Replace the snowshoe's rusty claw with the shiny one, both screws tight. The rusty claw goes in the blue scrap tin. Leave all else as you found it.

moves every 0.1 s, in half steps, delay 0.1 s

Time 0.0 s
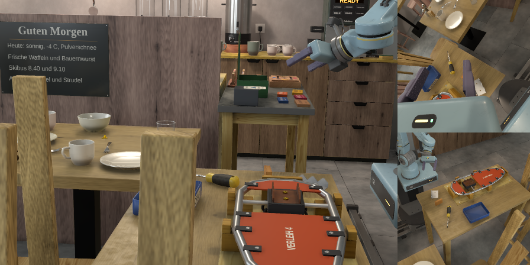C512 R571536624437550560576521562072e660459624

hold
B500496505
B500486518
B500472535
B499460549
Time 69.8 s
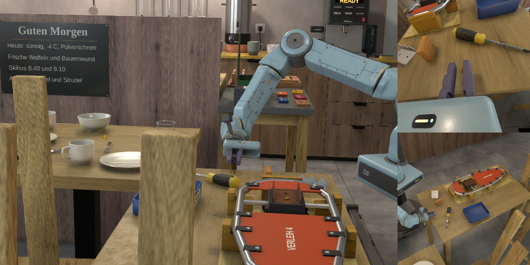C512 R525602634490524403401500510014e578528710

R503472481
R506450462510500494500
R512436446525502486500e514394433
R517436423538508479500e519376402
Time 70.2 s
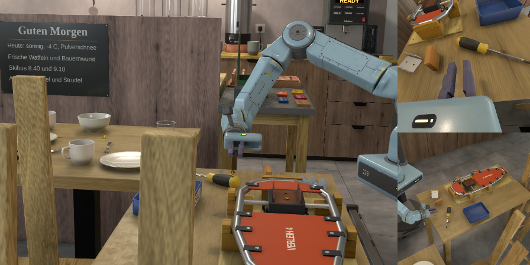C512 R526594628491529405401503510014e579522707

R518450412547512474500e523376370
R518468412546512476500e523396359
R517482423540512478500e522424368
R515492431538514479500
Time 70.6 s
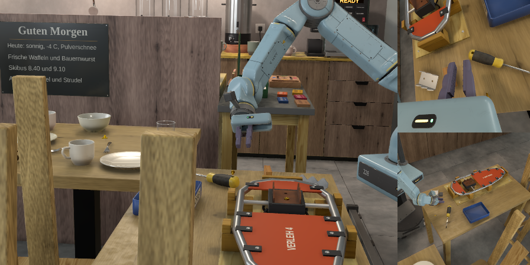C512 R530585608493563423404517523014e584493674

R513494435536514482500
R512494437535514484500
R513494439532516485500
R512494441531518484500
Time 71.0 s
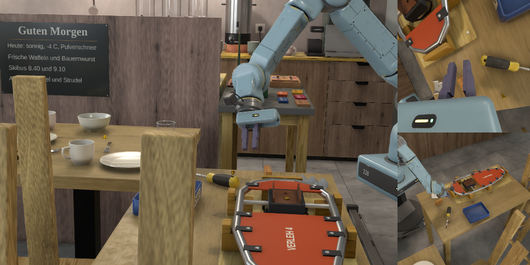C512 R533584596494580440409520536014e589486654

R513494439532518485500
R515496436531518487500
R517494432530520489500
R516494429530522489500
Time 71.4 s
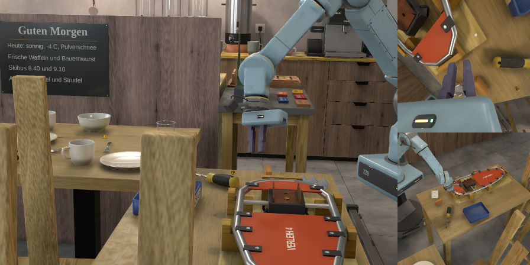C512 R536583583497592462417519552014e596484631

R518492417532524490500
R520490407532528490500
R524488396530528493500
R526488383528528494500
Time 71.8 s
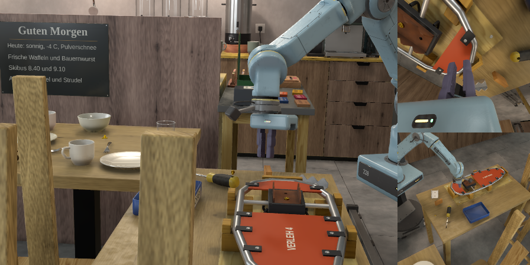C512 R540581565499599486430510571014e604490608

R524496387520526497500
R520508400513520497500
R517520419505514498500
R514534437
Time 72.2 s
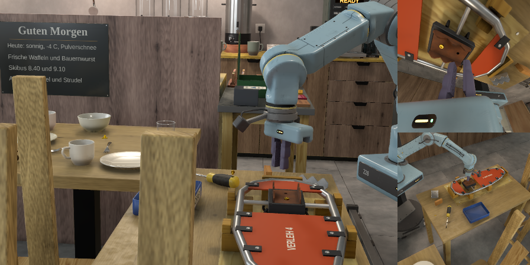C512 R546582540500600500444500583014e608506586

R509534460
R506524476
R502512487
R500504496
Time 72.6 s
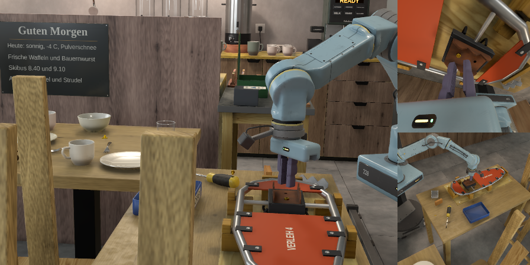C512 R547587534500600500445500583014e608511583

hold
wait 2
R501510498
R501522498
R502528496
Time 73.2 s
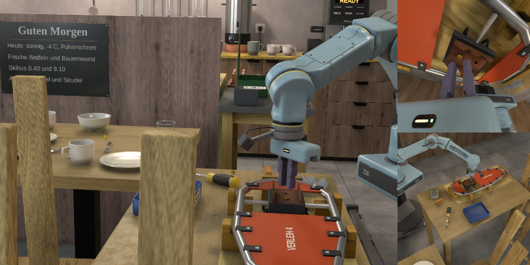C512 R547588533500600499444501583014e608512583

R503526499
R503518499
R501512498
hold
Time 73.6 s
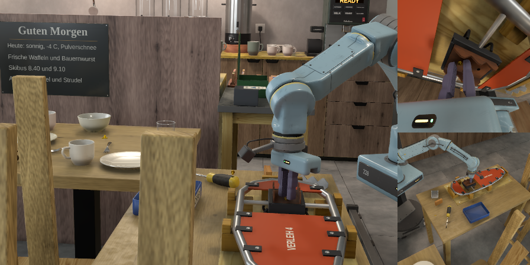C512 R548593533500600499444501583014e608514581

hold
hold
R501500498500500500486
R502500496500498500500
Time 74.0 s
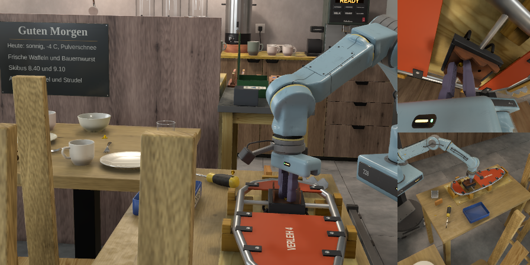C512 R548594533500600499444501583014e607515581

R500500496500486500500
R499500497500468500500
R496500498502436501500
R496500500502404501500e475494523
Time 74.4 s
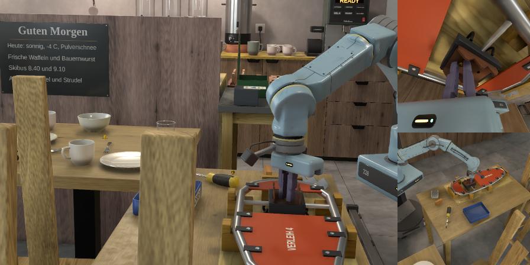C512 R548594532500600499431501572009e607515581

R494500499500390500500
R494500499500390500500
R496500495502388501500
R497500496501390503500
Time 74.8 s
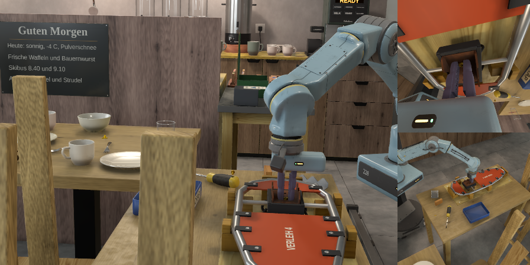C512 R547594532500600500400500498009e601514586

R498500495499390502500
R498500495502388501500
R498500495502388501500
R498500495501388503500
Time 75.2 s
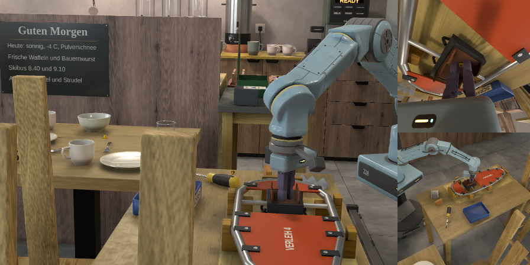C512 R547594530501600500444500417009e596515590

R500500496499392502500
R498502495499394502500
R500502496501394503500
R498502495501396503500
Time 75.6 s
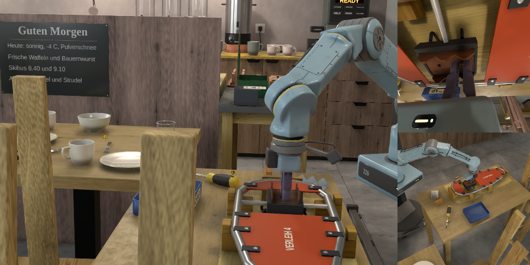C512 R548594530501600500511500401009e594515592

R500502496499394502500
R500502496499394502500
R500502496499394502500e484504519
R501502494497394501500
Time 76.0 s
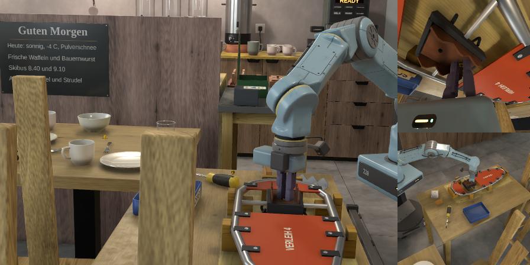C512 R549594531501600501579500439009e591516595

R501502494497392501500
R501502494497394501500
R503502495497392501500
R503502495497392501500
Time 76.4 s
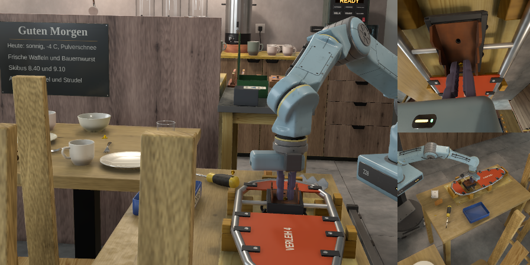C512 R549593532500600501597500525009e587516599

R503502495497394501500
R505502496498394499500
R502504496498398499500
R502504496498398499500
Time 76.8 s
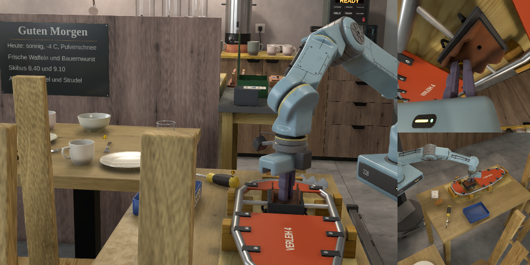C512 R549593532500600500551500586008e584517602

R502504496500398500500e483514511
R502504496500398500500e472526519
R501504498501400498500e462540526
R499504497501434498500
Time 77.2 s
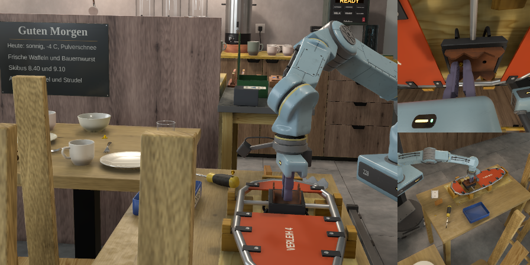C512 R548593532499600500486500599008e581520605

Re487518507
R501504498498496499500
hold
hold
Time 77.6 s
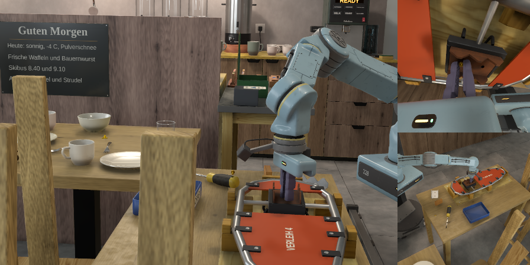C512 R548593532500600499466501594008e577524608

R502504501500500500510
R501504503500508500506
R504506502501546498500e522476484
R504506500501586498500e544458466
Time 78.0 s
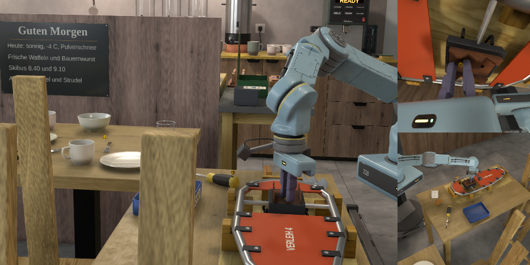C512 R548593532500600499472501596015e577523608

R505502498500602500500e543462468
R505500498498604499500
R505500496498602499500
R504500493500600500500
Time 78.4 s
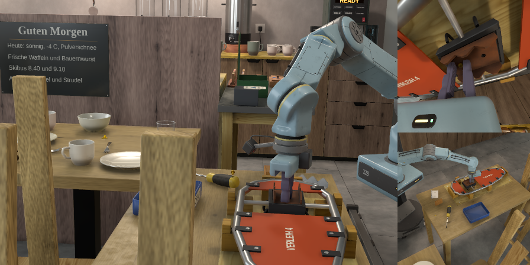C512 R549594532500600499545501589015e584516602

R505500491500602500500
R503500490500604500500
R500500491500604500500
R497500492498606499500
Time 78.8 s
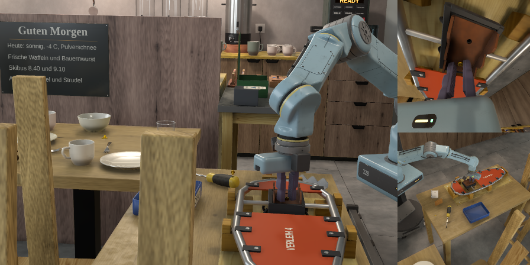C512 R550594531500600500595500532015e588515599

R496498494498608499500
R496498495500606500500
R496500494500606500500
R496500495500608500500
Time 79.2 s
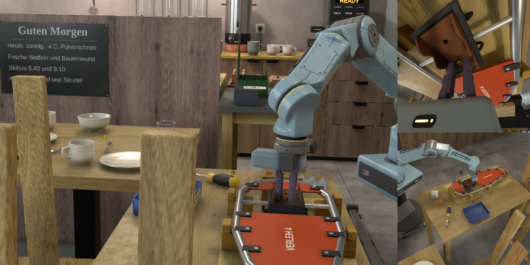C512 R549594530500600499588500453015e592515595

R495500497500610500500
R494500499498612499500
R494500499498610499500
R493500501499610497500
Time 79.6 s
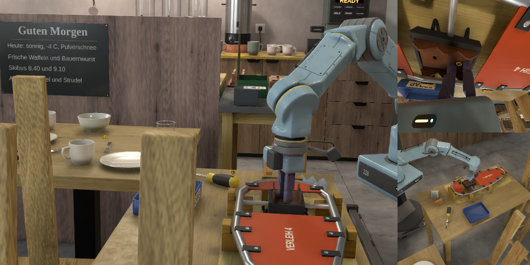C512 R548594529500600499524499403015e595515591

R495500502499610497500
R494500504500612500500
R495500504500612500500
R497500505498612499500e511500488
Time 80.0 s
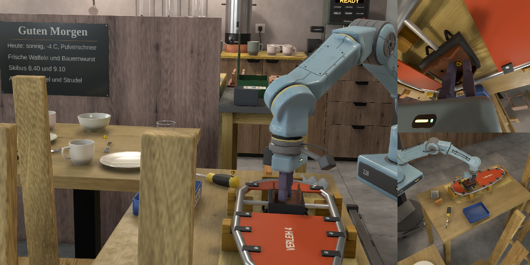C512 R547594529500600500444499417015e599516587

R497500505498610499500
R499500506498610499500
R500500504499612497500
R499500506499612497500
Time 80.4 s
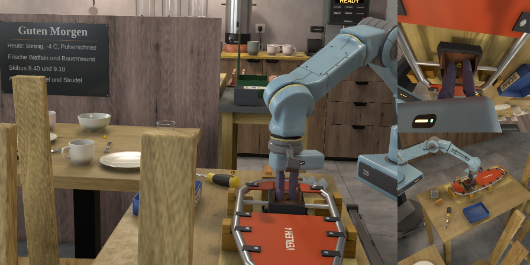C512 R546594531500600499401500487015e602515584

R501500507500610500500
R504500506500612500500
R504500505498602499500
R504500502498574499500
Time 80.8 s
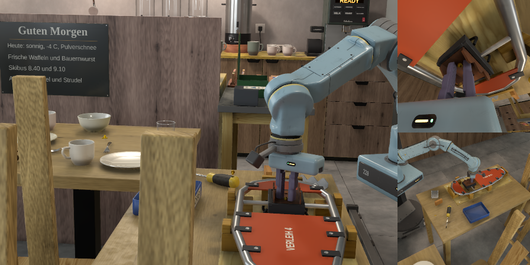C512 R547594532500600500424500565015e607516580

R503500499500542500500
hold
R500500500500504500500
hold
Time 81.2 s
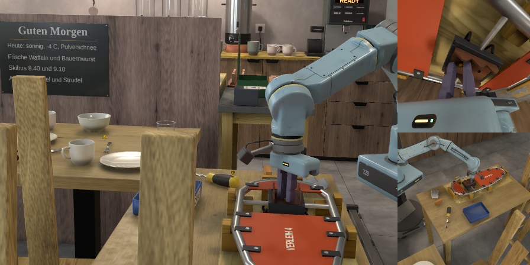C512 R547594532500600500445500583015e609517579

hold
R501502498500498500485
R502502496
R502500496500486500500
